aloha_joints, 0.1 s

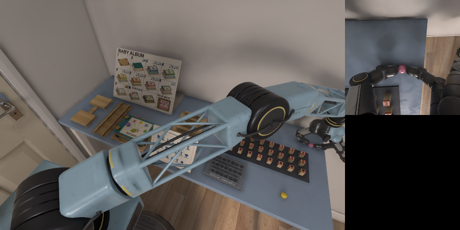R joints 44 77 -12 36 15 63 48, 708 -709 807, 7 -5 -100, -18 -98 3, 17, tips 0 -22 158, 30 124 157, 0 18 161, -30 124 157. Torso joints 506. Base. Camera 51 -281 1540, 63 26 -73, 34 -94 -4
[0.772, 1.343, -0.218, 0.630, 0.261, 1.102, 0.830, 0.11, 0.000, -0.022, 0.158, 0.030, 0.124, 0.157, 0.000, 0.018, 0.161, -0.030, 0.124, 0.157, 0.506, 0.000, 0.000, 0.000]

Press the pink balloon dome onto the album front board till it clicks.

[0.772, 1.343, -0.218, 0.630, 0.261, 1.103, 0.830, 0.01, 0.000, -0.021, 0.157, 0.030, 0.125, 0.157, 0.000, 0.016, 0.159, -0.030, 0.123, 0.158, 0.506, 0.000, 0.000, 0.000]
